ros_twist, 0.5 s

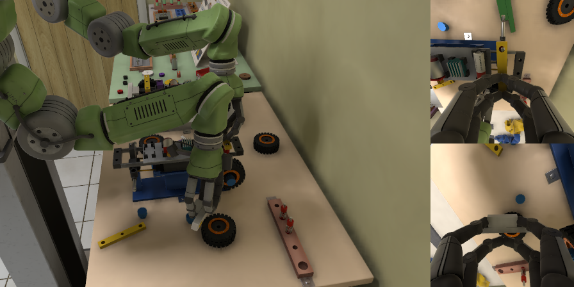R 352 -246 93, -9 -21 -97, 45 87 -23, 43, tips 18 -29 146, 18 31 146, -18 7 140, -18 -5 140. L 427 -84 177, 1 -17 -99, 100 1 1, 0, tips 18 4 145, 18 -7 145, -18 -5 147, -18 6 147. Base. Camera 281 -809 670, 14 80 -58, 99 -17 0

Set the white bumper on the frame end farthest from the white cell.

right_twist: {linear: {x: -0.124, y: 0.019, z: 0.022}, angular: {x: 0.16, y: 0.35, z: 1.39}}
right_gripper: {position: 0.029}
right_thumb: {thumb_x: 0.000, thumb_y: 0.000, thumb_z: 0.000}
right_index: {index_x: 0.000, index_y: 0.000, index_z: 0.000}
right_middle: {middle_x: 0.000, middle_y: 0.000, middle_z: 0.000}
right_ring: {ring_x: 0.000, ring_y: 0.000, ring_z: 0.000}
left_twist: {linear: {x: 0.000, y: 0.000, z: 0.000}, angular: {x: 0.00, y: 0.00, z: 0.00}}
left_gripper: {position: 0.000}
left_thumb: {thumb_x: 0.000, thumb_y: 0.000, thumb_z: 0.000}
left_index: {index_x: 0.000, index_y: 0.000, index_z: 0.000}
left_middle: {middle_x: 0.000, middle_y: 0.000, middle_z: 0.000}
left_ring: {ring_x: 0.000, ring_y: 0.000, ring_z: 0.000}
cmd_vel: {linear: {x: 0.000, y: 0.000}, angular: {z: 0.000}}
